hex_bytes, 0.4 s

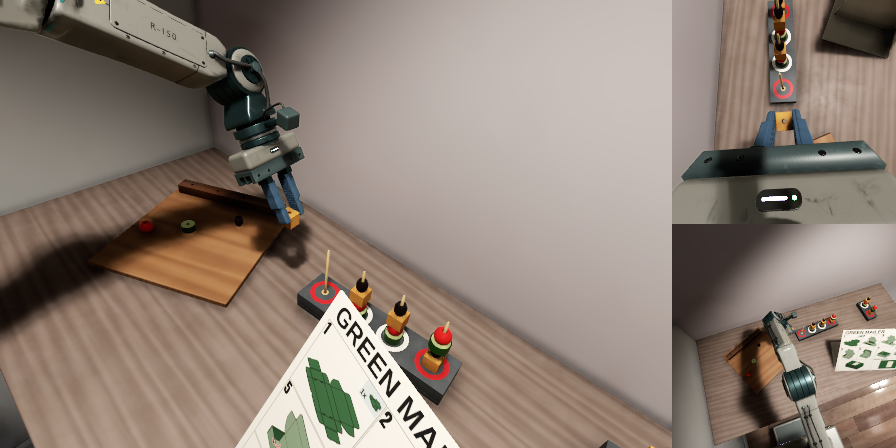R -48 375 514, 40 87 -29, -59 1 -80, 23. Base. Camera 547, 5 61 79, 100 -8 0

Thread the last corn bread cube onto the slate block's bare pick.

9ED7D290E7BB807866CD3800800800
